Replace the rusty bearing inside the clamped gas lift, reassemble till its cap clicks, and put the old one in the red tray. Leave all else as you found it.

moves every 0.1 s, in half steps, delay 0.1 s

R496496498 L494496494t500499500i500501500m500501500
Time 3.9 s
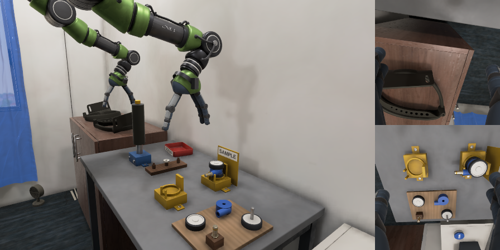C512 R500535418500600500579500561126t500425646i512574647m488574647e442450389 L415536537500600500421500439126t500575645i512426647m488426647e371440495

R505492503502500496500 L492494498497504496500t500491500i500509500m500509500
R521486512504500493500 L492494502495510493500t500488500i500512500m500512500
R544474524508498486500 L489494508493516487500t500489500i500511500m500511500
R567460536511498481500 L488494509493520485500t500489500i500511500m500511500
R582446545513496475500 L488494509493522485500t500489500i500511500m500511500
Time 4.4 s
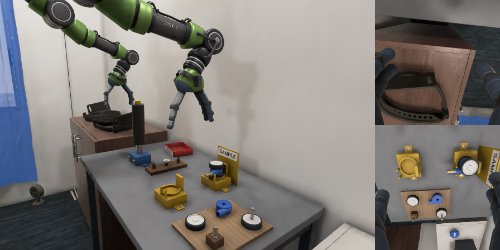C512 R504533420504600502579495561126t500425646i512574647m488574647e443448390 L415535538504600497417502444106t500562646i512439647m488439647e370442495

R588434548516498475500 L489496508493522487500t500489500i500511500m500511500
R579426543515498476500 L490494506495520488500t500489500i500511500m500511500
R566422534512500479500 L490496501495518488500t500489500i500511500m500511500
R540428519508500486500 L491494500497516489500t500489500i500511500m500511500
R513438505504502493500 L493494501497516489500t500489500i500511500m500511500
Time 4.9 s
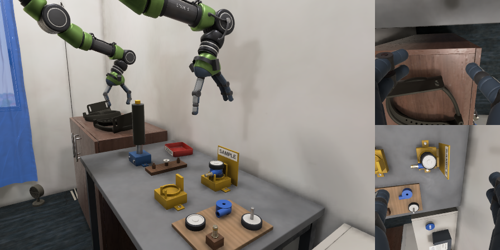C512 R522519430521597512576476561126t500425646i512574647m488574647e449439393 L413535539513599491410508457069t500544646i512457647m488457647e364448494

R495458497501502498500 L493494501496516491500t500489500i500512500m500512500
R491476495 L493494501496516491500t500488500i500512500m500512500
L493494501496516491500t500488500i500512500m500512500
L492496498499514490500t500487500i500513500m500513500
L492496498499516490500t500494498i500505499m500505499
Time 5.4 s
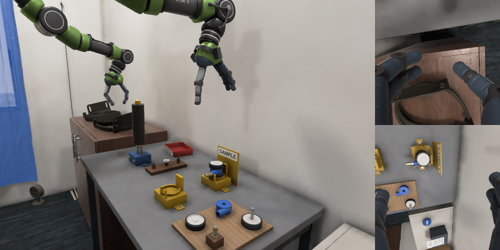C512 R522514430522597512576475560126t500425646i512574647m488574647e448442392 L413534540518598487407512466037t500528646i512473647m488473647e362450493

L493494496499516490500t500480492i500516495m500516495
L493492496498516492500t500495499i500504499m500504499
L493494496498518492500t500484494i500513496m500513496
L493494496499518490500t500506503i500496502m500496502
L493494496499520490500t500494499i500506499m500506499
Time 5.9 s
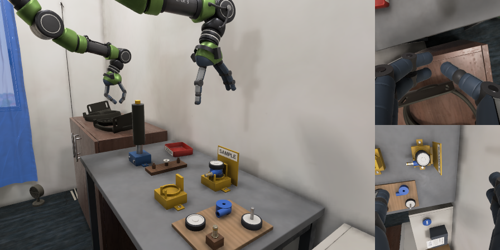C512 R522514430522597512576476560126t500425646i512574647m488574647e448442392 L412533540523596483404519478006t500510641i512487644m488487644e359454491

L489494494498522487500t500510505i500494503m500494503
L489492492498526487500t500507503
L488490489499532486500
L485488485500540484500
L483486481501544482500i500499500m500499500
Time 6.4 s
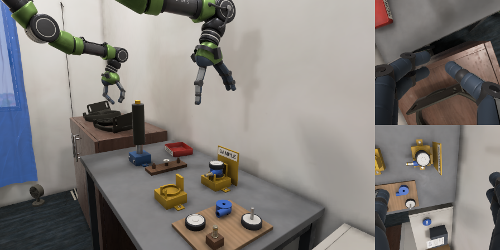C512 R522514430522597512576476560126t500425646i512574647m488574647e448442392 L410532538527594478404526494020t500519646i512482647m488482647e355457489

L481484476501548482500
L480484473502548483500
L479484472504548484500
L478482470506550485500
L477482467508550486500
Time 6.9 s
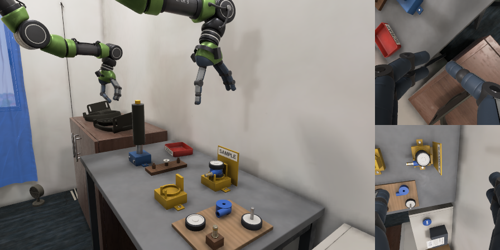C512 R522514430521597512576476560126t500425646i512574647m488574647e448442392 L407529534529591469411537525021t500520646i512482647m488482647e349464482

L477482467508550489500
L475480466508550489500
L474480465510550490500
L472478464512550491500
L471478461513550493500
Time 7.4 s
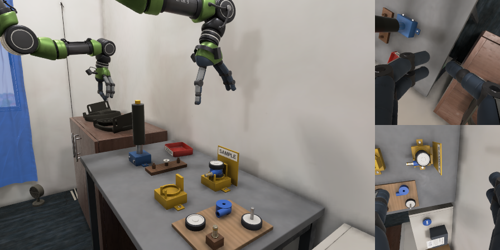C512 R522514430521597512576476560126t500425646i512574647m488574647e448442392 L402526527525590465429541556021t500520646i512482647m488481647e342470474

L471476461513550493500
L470474463515548494500
L467472464516548495500
L467470464515548497500
L467468464517548498500
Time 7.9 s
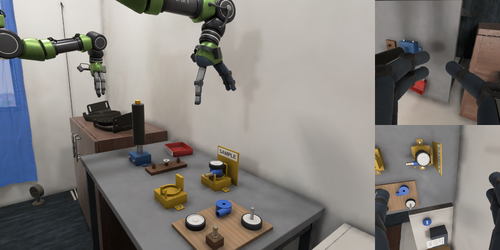C512 R522514430521597512576476560126t500425646i512574647m488574647e448442392 L396521520517593467454537581021t500520646i512482647m488481647e335475464

L467466464519548499500
L465464465522548498500
L465462465521548500500
L464460466522548501500
L463456468524546502500
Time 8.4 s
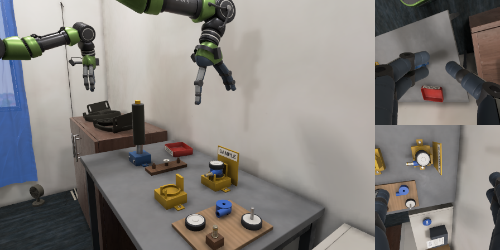C512 R522514430521597512576476560126t500425646i512574647m488574647e448442392 L389513512507597478488523597021t500520646i512482647m488481647e325479453

L462454470524544502500
L463450471526544503500
L463446471526544503500
L470456477521534503500
L480472487513520500500
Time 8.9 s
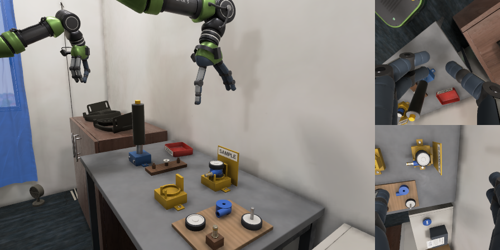C512 R522514430521597512576476560126t500425646i512574647m488574647e448441392 L382504507501600493515507599021t500520646i512481647m488481647e317480445

hold
L496496498
L498498499500502500500
hold
hold
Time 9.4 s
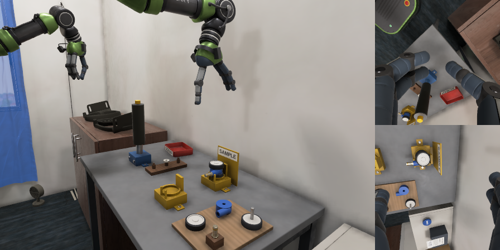C512 R522514430521597512576476560126t500425646i512574647m488574647e448441392 L381502507501600497521503598021t500520646i512481647m488481647e313480443

hold
hold
R495496497 L496498498
R495496497 L495498497
R495496497
hold
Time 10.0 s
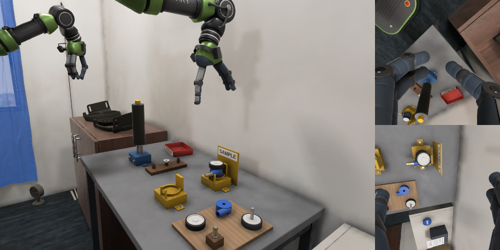C512 R522514430522597512576475560126t500425646i512574647m488574647e448442392 L381502506501600497522503598021t500520646i512481647m488481647e313480443

hold
hold
L495492497504506500500
R498500499499500502500 L493486496508510502500
L493486496508510502500
hold
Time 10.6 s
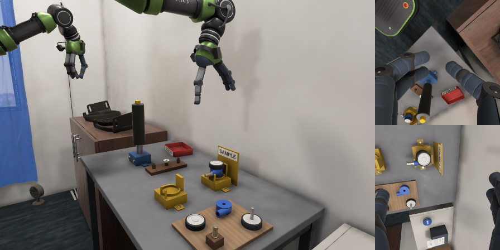C512 R521514430521597512576476560126t500425646i512574647m488574647e448442392 L380501506500600499525501597021t500520646i512481647m488481647e312480442

hold
hold
hold
B502499496
B509495484
L499498497 B519489467
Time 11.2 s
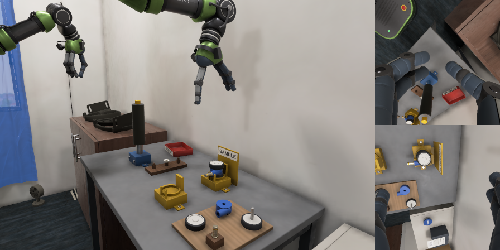C512 R522514429521597512577476560126t500425646i512574647m488574647e449441392 L380500506500600500527500596021t500520646i512481647m488481647e312480442

B528483452
B533479441
B537477435
B537477433
B534478438
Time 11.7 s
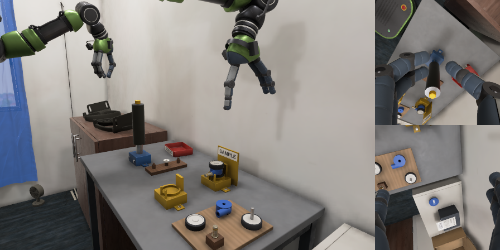C512 R544514395522597507586477545126t500425646i512574647m488574647e465440372 L419500496500600500544500590021t500520646i512481647m488481647e340480446

B528482448
B521487461
B512493477
hold
hold
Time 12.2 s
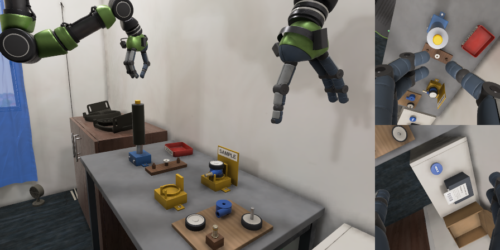C512 R559514358523597504593476529126t500425646i512574647m488574647e476442350 L453500479499600501559500581021t500520646i512481647m488481647e365480444

hold
hold
hold
hold
hold
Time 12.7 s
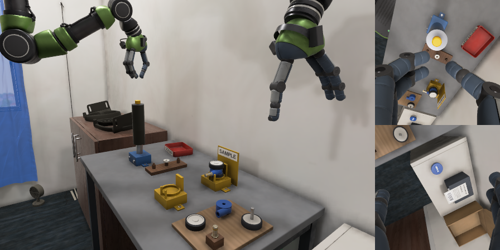C512 R557513359524597504593476529126t500425646i512574647m488574647e476441350 L451500481500600500559500581021t500520646i512481647m488481647e366480444

hold
R494496501
hold
hold
hold
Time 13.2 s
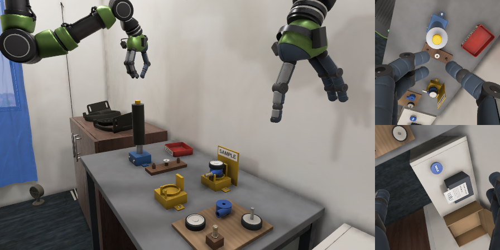C512 R558514359524597504593476529126t500425646i512574647m488574647e476441350 L452500480500600501559500581021t500520646i512481647m488481647e366480444

hold
hold
R496506499e504504501 L498508500e504508501
R496520499e504518501 L496522499e504524501
R496540499e504534501 L496542499e502540500
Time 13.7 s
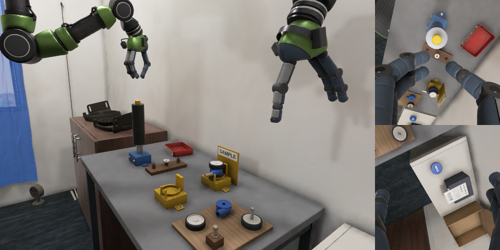C512 R558514359524597504593476529126t500425646i512574647m488574647e476441350 L452500480500600501559500581021t500520646i512481647m488481647e366480444

R496556499e506542501 L496558499e500552500
R498564500e508544501 L498566500e498556500
R498562500e506548501 L498562500e500556500
R496558499e504550501 L498558500e502556500
R496550499e502552500 L498550500e506556501
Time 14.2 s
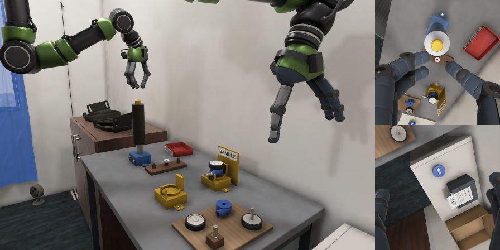C512 R558526359523597504593476529126t500425646i512574647m488574647e477452350 L452512480500600500559500581021t500520646i512481647m488481647e365492444

R496538499e500554500 L498538500e510554503
L498522500
hold
hold
hold
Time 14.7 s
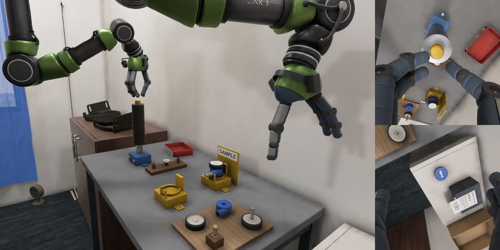C512 R558532359524597504593476529126t500425646i512574647m488574647e476459350 L452518480500600501559500581021t500520646i512481647m488481647e366498444

L489506507495498503500
L484510512491496505500
L484514512491496505500
L491516507
L496522501
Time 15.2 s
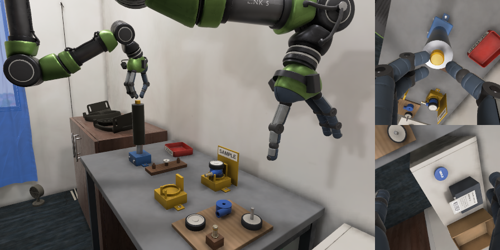C512 R558532359524597504593476529126t500425646i512574647m488574647e476459350 L450520481498600497557504582021t500520646i512481647m488481647e366498444

L496526499
L496528499
L496524499
L498518500
hold
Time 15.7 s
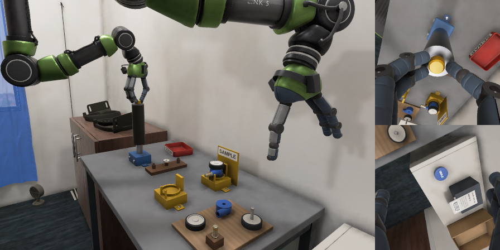C512 R558532359524597504593476529126t500425646i512574647m488574647e476459350 L450525482497600496557504582020t500519645i512481647m488481647e364498444

L498508500
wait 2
L496506499498500502500t500496501i500505500m500505500
hold
Lt500496500i500505500m500505500
L496508497t500495500i500501500m500500499
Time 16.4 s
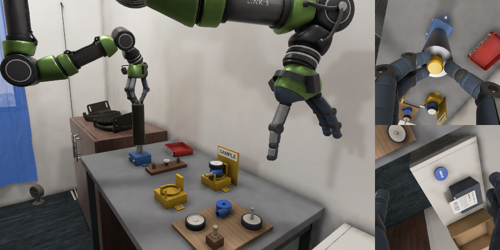C512 R558533359524597504593476529126t500425646i512574647m488574647e477459350 L450525482498600497557504582016t500517646i512484647m488483647e364498444

Lt500493497i500507497m500507497
Lt500478489i500518492m500519492
Lt500467479i500529485m500530485
Lt500464476i500531483m500532483
Lt500466477
hold
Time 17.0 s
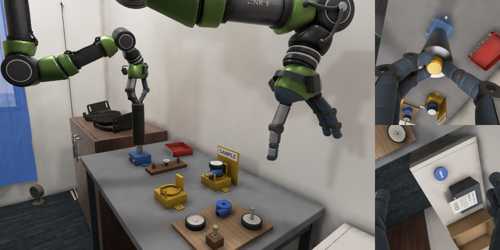C512 R558533359524597504593476529126t500425646i512574647m488574647e476459350 L450526482497600496557505582010t500513644i512486646m488485646e364498444

hold
L494496497
L494488497
L494482497
L496474497
L496468497
L496470497
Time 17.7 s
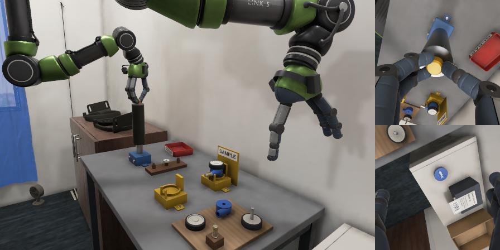C512 R558533359523597504593476529126t500425646i512574647m488574647e476459350 L450524482497600496557505582009t500512643i512487646m488485646e365498444

hold
Lt500468479i500528484m500533482
hold
L498498500
hold
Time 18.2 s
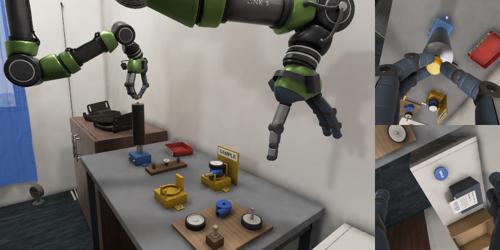C512 R558533359523597504593476529126t500425646i512574647m488574647e476459350 L450521482497600496557505582008t500511643i512488646m488484647e366498444

Lt500470482i500527486m500533482
L502498488t500475487i500523489m500527487
L510496469500504500500t500480491i500518492m500523490
L518508444500508500500t500485494i500513494m500518492
L521530422500512500500t500489496i500510496m500515494
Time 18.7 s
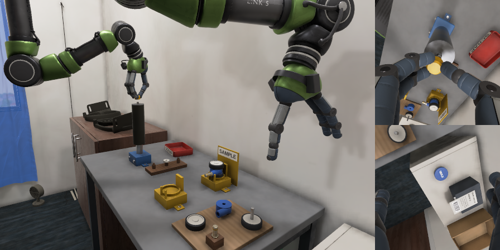C512 R558532359524597504593476529126t500425646i512574647m488574647e476459350 L451520479497600496558505581009t500513644i512488646m488484647e367498444

L512560413500514500500t500489497i500508497m500514495
L502586413500516498500t500490496i500507497m500514494
L489606422500518498500t500490496
L477620430500518498500t500488495
L470626441500518500500t500487495i500508497m500514494
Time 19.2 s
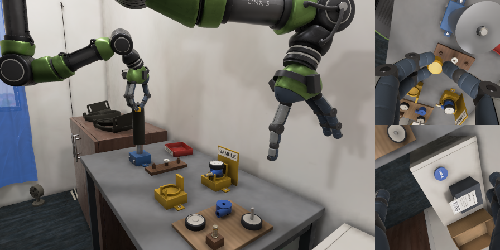C512 R558533359524597504593476529126t500425646i512574647m488574647e476459350 L453532464497600497565504576011t500514645i512488646m488485647e360498444

L465630449500518498500t500485494i500509497m500515494
L458630456498518498500
L453632461498518498500t500486494
L446630468498518500500
L441630474500518500500
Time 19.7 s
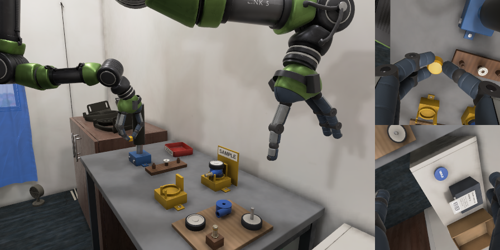C512 R558533359524597504593476529126t500425646i512574647m488574647e476459350 L447558453496600498574504567010t500514645i512488646m488485647e349496446

L440620479500518498500
L441604486500516498500
L455580490500512498500
L471558494t500491497i500505498m500511495
L486540498
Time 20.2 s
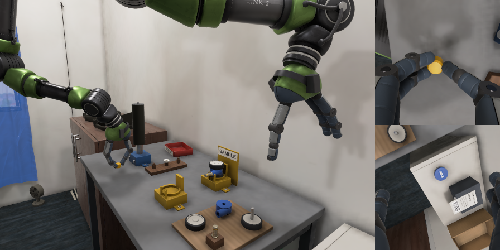C512 R558532359524597504593476529126t500425646i512574647m488574647e477459350 L435583449497600498582504557010t500514645i512488646m488485647e342495448

L496528499
L498520500t500495498i500503499m500506498
Lt500499500i500501500m500500501
Lt500501500i500499500m500499500
Lt500503500i500497500m500497500
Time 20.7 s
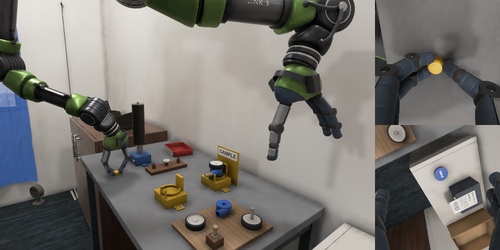C512 R558533359524597504593476529126t500425646i512574647m488574647e477459350 L434588449497600498582504557012t500515645i512488646m488484647e343495448

Lt500504500i500496500m500497500
Lt500506500i500492500m500495500
Lt500506500i500493500
Lt500506500
Lt500505500m500500499
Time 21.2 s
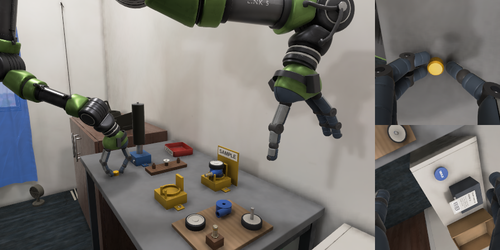C512 R558533359524597504593476529126t500425646i512574647m488574647e477459350 L434588449497600498582504557024t500521645i512481646m488479647e343495448

hold
Lt500502501
hold
Lm500500501
hold
Lt500500501
hold
L498498500t500505500i500495501m500495500
L498482500t500515499i500486500m500486499
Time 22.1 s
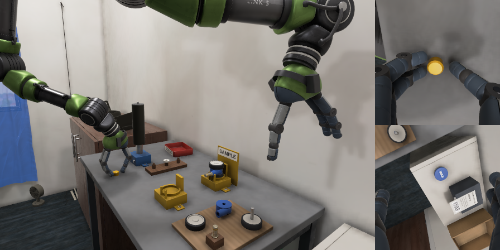C512 R558533359524597504593476529126t500425646i512574647m488574647e477459350 L434588449497600498582503557030t500525646i512478646m488478647e343495448

L500460500t500522499i500483501m500483500
L510424497500496500500t500513500i500487500
L523394495500490500500t500504500m500493500
L535372495500486498500t500498500
L538364499500484498500
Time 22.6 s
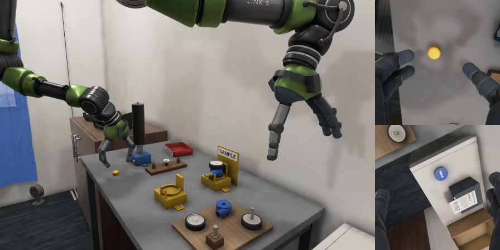C512 R558532359524597504593476529126t500425646i512574647m488574647e477459350 L437573449497600498580503560063t500542646i512461647m488461647e342494448

L541360508500482498500
L542360518502482500500
L544362528502482500500
L543364538502482500500
L544368549502482498500
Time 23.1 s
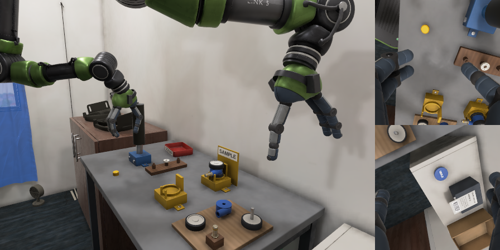C512 R558533359524597504593476529126t500425646i512574647m488574647e477459350 L446545452498600499572502570063t500541645i512461647m488461647e348496447

L542372560502484498500
L538380574502484498500
L532392587502484500500
L519416598502484500500
L502444601502484500500
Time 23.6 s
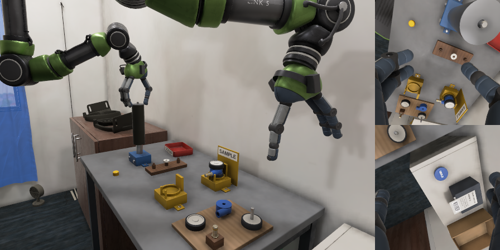C512 R558533359524597504593476529126t500425646i512574647m488574647e476459350 L454523465499600499564501577063t500541645i512461647m488461647e360498445

L481480590502486498500
L466514572502488498500
L467550546
L479580523
L489602509
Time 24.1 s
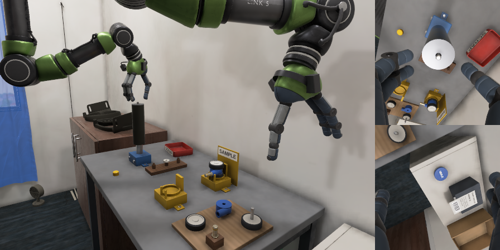C512 R558532359524597504593476529126t500425646i512574647m488574647e476459350 L450523481500600500557500582063t500541645i512461647m488461647e363498444

L496612501
L498604500
L498586500
L496556499
hold
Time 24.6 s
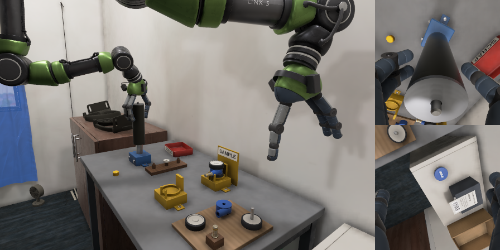C512 R558533359524597504593476529126t500425646i512574647m488574647e476459350 L450544481499600500557500582063t500541645i512461647m488461647e358498442

hold
Lt500496500i500504500m500504500
Lt500495500i500505500m500505500
Lt500495500i500505500m500505500
Lt500495500i500505500m500505500
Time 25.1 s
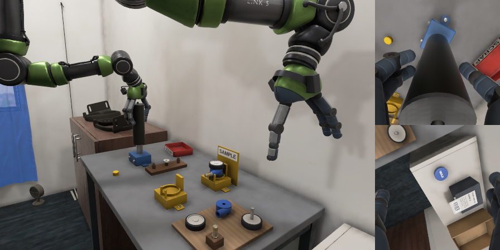C512 R558533359524597504593476529126t500425646i512574647m488574647e476459350 L450546481500600500557500582056t500537645i512464647m488464647e357498442

Lt500495500i500505500m500505500
Lt500495500i500505500m500505500
Lt500495500i500505500m500505500
Lt500499500i500505500m500505500
Li500501500m500501500
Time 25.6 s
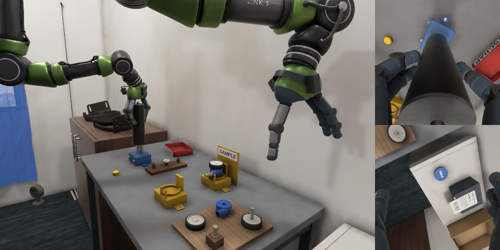C512 R558533359524597504593476529126t500425646i512574647m488574647e476459350 L450546481500600500557500582044t500532646i512470647m488470647e357498442

Lt500493499i500505499m500505499
Lt500486496i500509497m500509497
Lt500482494i500513496m500513496
Lt500483495i500512497
Li500513497m500514497
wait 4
L500496500
hold
hold
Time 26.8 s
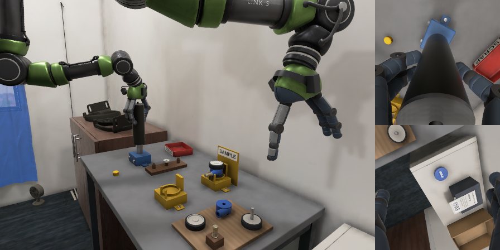C512 R558533359524597504593476529126t500425646i512574647m488574647e476459350 L450546481500600500557500582041t500530645i512472646m488471647e357498442

hold
L498476498
L498450498
L498414500
L498384500
L498366500
